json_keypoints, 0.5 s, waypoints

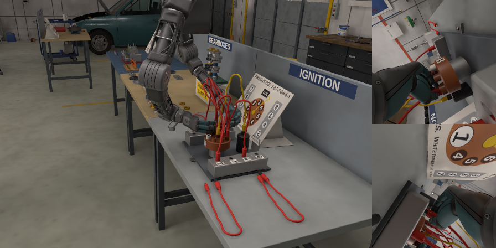R -209 109 892, 49 86 -14, -87 49 -4, 13, tips 13 33 124, 19 61 126, 4 61 125, -13 56 122. L -106 233 929, -98 -13 -18, 14 -99 -4, 8, tips 13 -37 124, 24 -59 125, 4 -61 126, -13 -57 123. Base. Camera 101 1534 1500, -6 -92 -39, -100 6 2
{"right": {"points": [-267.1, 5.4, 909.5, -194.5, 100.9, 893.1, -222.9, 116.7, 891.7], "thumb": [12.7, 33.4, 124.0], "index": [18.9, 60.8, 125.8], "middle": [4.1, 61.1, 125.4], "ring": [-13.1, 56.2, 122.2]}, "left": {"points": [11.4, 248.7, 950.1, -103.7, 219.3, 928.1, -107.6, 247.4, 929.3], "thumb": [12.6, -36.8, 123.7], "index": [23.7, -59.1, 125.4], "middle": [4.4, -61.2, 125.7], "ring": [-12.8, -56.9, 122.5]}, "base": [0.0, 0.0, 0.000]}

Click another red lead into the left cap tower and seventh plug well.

{"right": {"points": [-264.0, 3.0, 896.5, -197.1, 101.5, 878.4, -214.6, 111.1, 877.3], "thumb": [19.9, 69.7, 107.1], "index": [19.4, 37.4, 116.3], "middle": [4.8, 50.0, 120.9], "ring": [-12.5, 53.7, 121.3]}, "left": {"points": [12.7, 246.8, 941.9, -102.7, 221.7, 918.4, -105.5, 241.5, 919.2], "thumb": [19.9, -70.6, 106.7], "index": [19.5, -39.6, 116.5], "middle": [4.7, -49.4, 120.4], "ring": [-11.8, -49.7, 119.5]}}
